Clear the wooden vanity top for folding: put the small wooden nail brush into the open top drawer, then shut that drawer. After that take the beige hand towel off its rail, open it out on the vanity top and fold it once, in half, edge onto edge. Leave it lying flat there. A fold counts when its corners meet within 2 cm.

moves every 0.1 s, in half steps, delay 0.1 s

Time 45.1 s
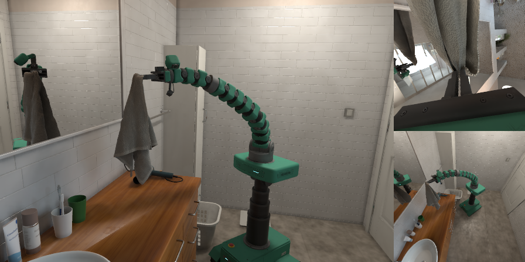C510 R435495547419508442558500419006e537509616

hold
hold
hold
hold
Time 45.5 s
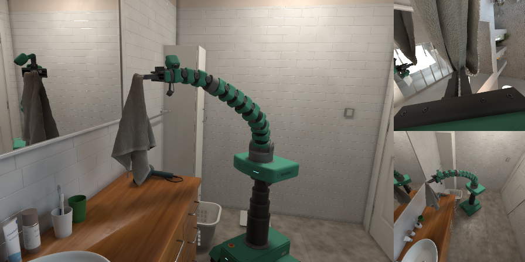C510 R435495547419508442558500419006e537509616

hold
hold
hold
hold
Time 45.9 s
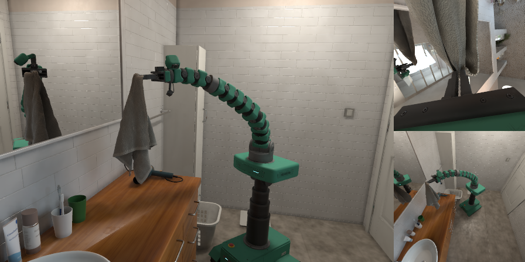C510 R435495547419508442558500419006e537509616

hold
hold
hold
hold
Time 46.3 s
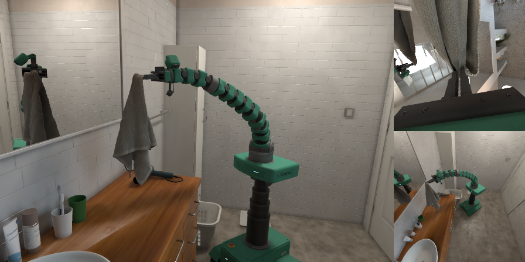C510 R435495547419508442558500419006e537509616

hold
hold
hold
hold
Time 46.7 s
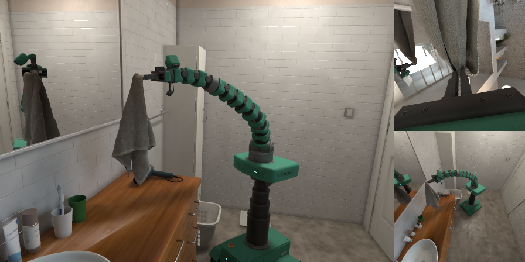C510 R435495547419508442558500419006e537509616

hold
hold
hold
hold
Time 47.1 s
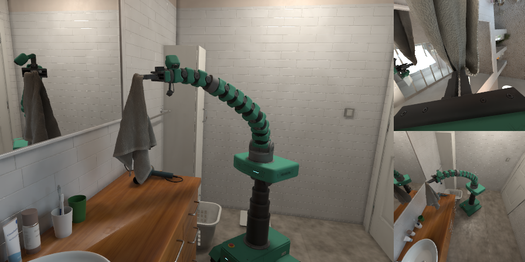C510 R435495547419508442558500419006e537509616

hold
hold
hold
hold
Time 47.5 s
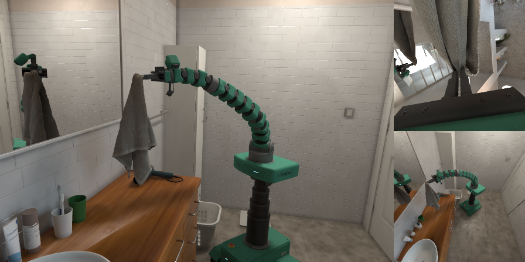C510 R435495547419508442558500419006e537509616

hold
hold
hold
hold
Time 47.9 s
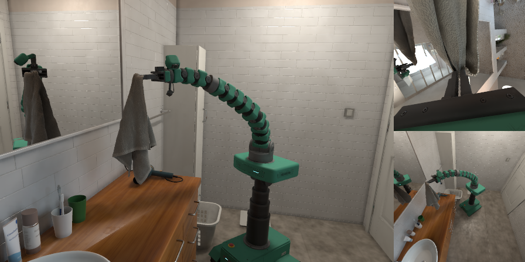C510 R435495547419508442558500419006e537509616

hold
hold
hold
hold
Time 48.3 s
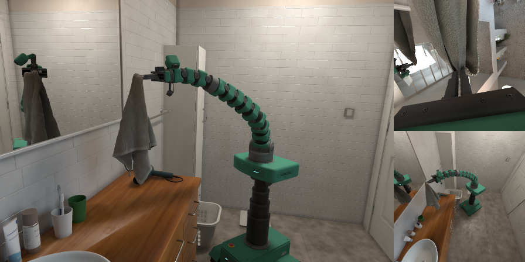C510 R435495547419508442558500419006e537509616

hold
hold
R499512486498498502500
R494528470498496502500
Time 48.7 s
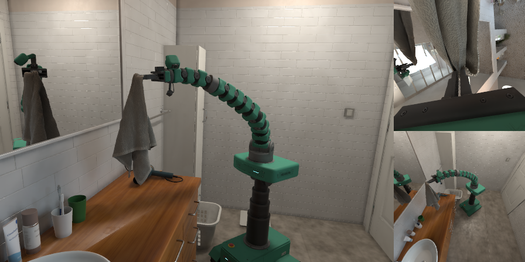C510 R435495547419508442558500419006e537509616

R490540460498496502500
R490538460498496504500
R490538458
R490540458498496502500
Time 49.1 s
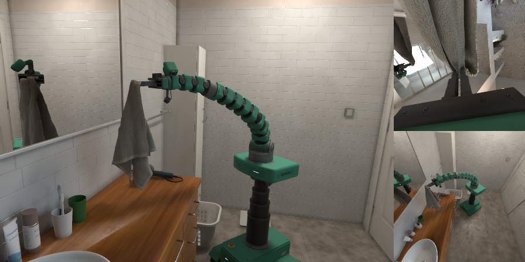C510 R433504538421505440561500420006e533517609

R492544454498496504500
R490544458496496504500
R494540456
R490542458498496502500
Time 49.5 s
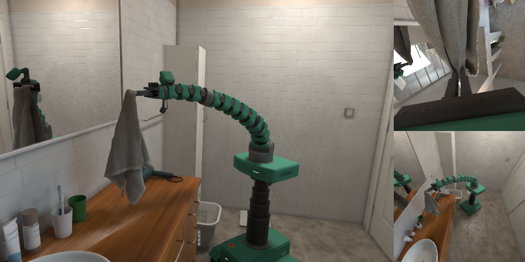C510 R430514528422503438562500422006e529526602

R491546452498494502500
R490542460498496502500
R496546462500496500500
R500550470502496498500
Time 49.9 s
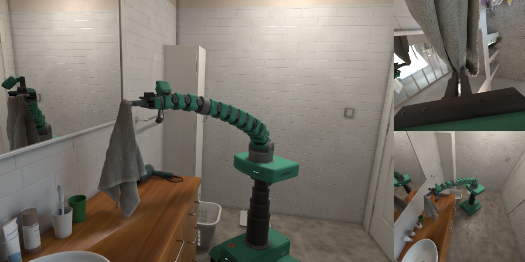C510 R428524520423502436564500423006e525535597

R506550492508498492500
R510552507513500487500
R515548519513500485500
R519548521513500483500
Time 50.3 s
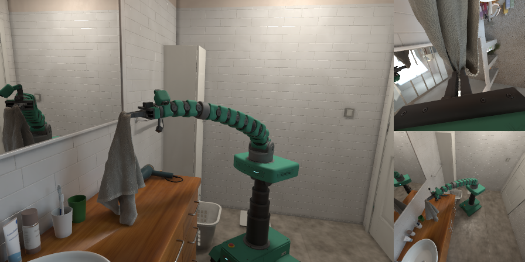C510 R428536517425510435565500424006e525538595

R525554527515502481500
R528562533517502481500
R534564540517500481500
R537564546517502479500
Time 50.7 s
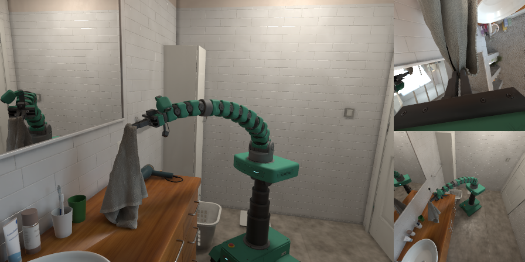C510 R434551523427529438565500424006e530529602

R539566546517502479500
R541566546517502479500
R539568548517502479500
R541566548519502479500
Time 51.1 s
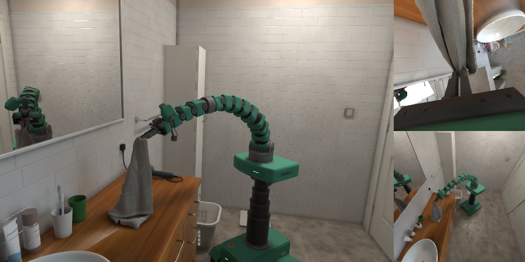C510 R443567533432547443564500423006e533524610

R541566550519502479500
R541570548517500477500
R541566548517500477500
R543566548517502479500
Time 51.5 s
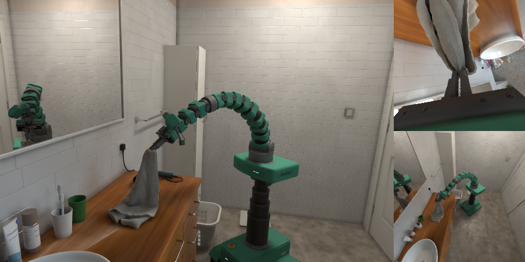C510 R452582544440563450564500423006e533521615

R541566548517502479500
R541566550517502479500e495508514
R543568548517502479500e495510516
R541564546515502481500e495510512
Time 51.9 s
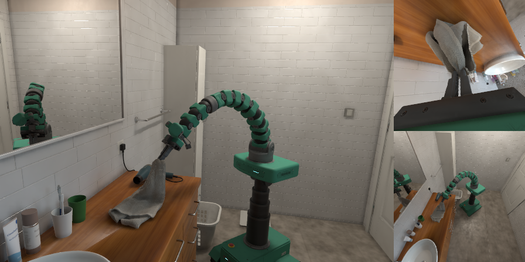C510 R462597554450576459563500422006e534522619

R537560548515502483500e493510514
R541558546513502483500
R541558546513502483500
R537554546511502485500
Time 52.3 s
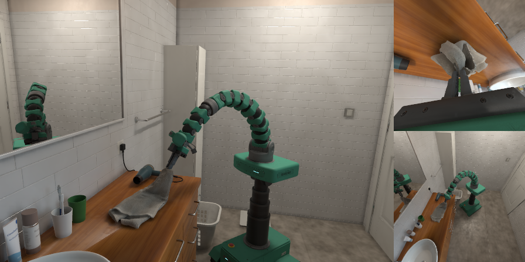C510 R469610563458585467562500421006e533523621

R536552544511502485500
R540554544511502485500
R540554544511502485500
R539552546511502485500
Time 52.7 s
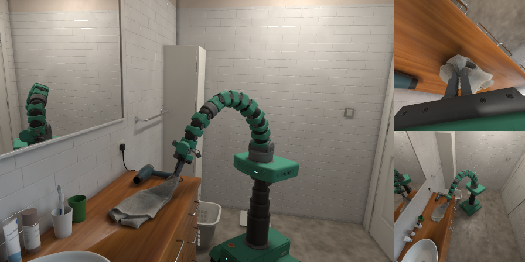C510 R479624574468592476561500420006e531526624

R538554544511502485500
R540554542509502485500
R534548538507502488500
R526538531507502490500
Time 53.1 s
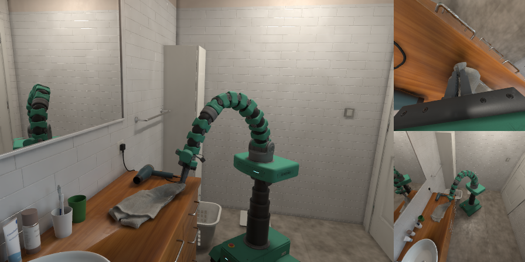C510 R487635582477596483559500420006e530530625

R521532525506502494500
R517528521504502496500
R517526519504502496500
R515524515504500496500
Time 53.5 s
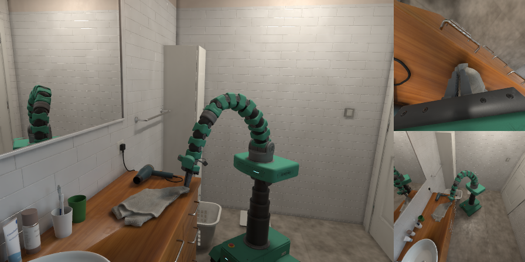C510 R491644588482597487558500419006e528534626

R509512510
hold
hold
hold
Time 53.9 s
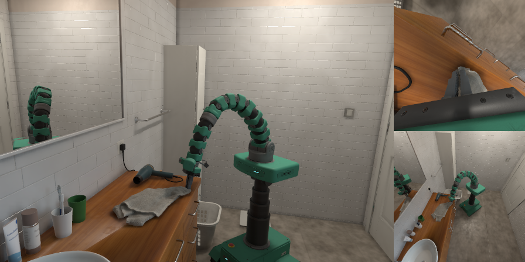C510 R493646590483598488558500419006e528534626

hold
R500498500
hold
hold
hold
R500498502500500500524
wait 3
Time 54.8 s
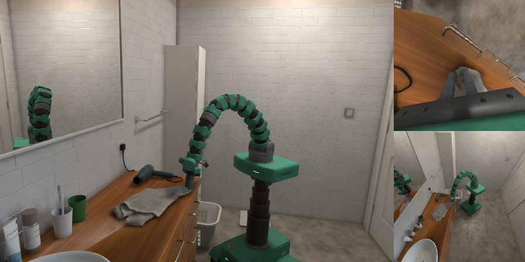C510 R493646590483598488558500419030e528534626

R502488498500500500520
R502468496
R497452490
R491446478500496502500
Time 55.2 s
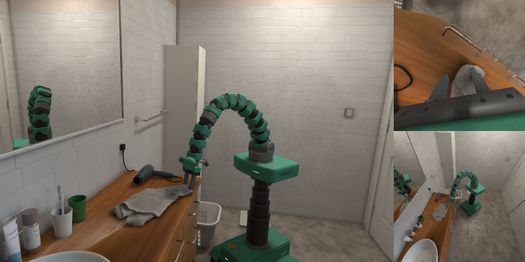C510 R493642589483598488558500419050e530531627

R482452457498490504500
R470470432496484506500
R457484410495480510500
R455492402495478512500
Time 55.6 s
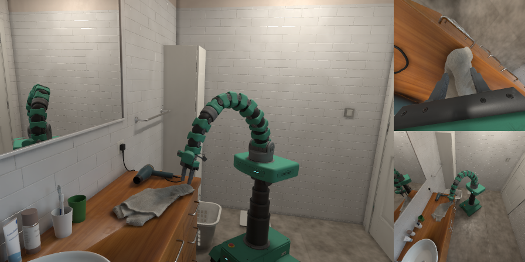C510 R488634577481597484565501424050e530531620

R454492400495478514500
R454490398493478514500
R454492400493476514500
R453490400493476516500
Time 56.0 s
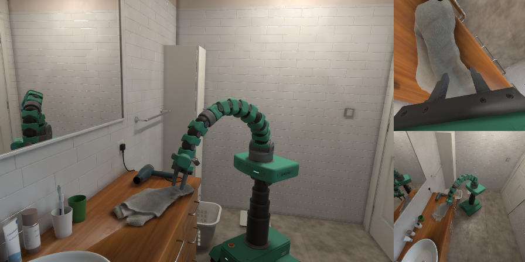C510 R479633558477595478576503435050e530538608

R454494400493478514500
R457496402493478514500
R461502408493478514500
R468516426495482512500
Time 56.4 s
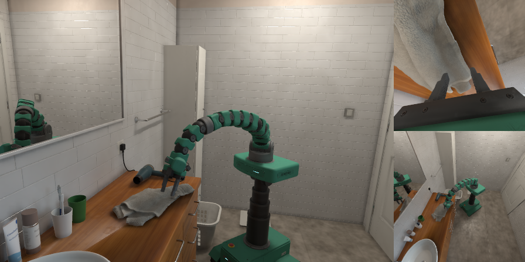C510 R468631536473591469585508448050e529550592

R473526443495486510500
R478528457494488508500
R484524471496492506500e495552484
R495512484498496504500
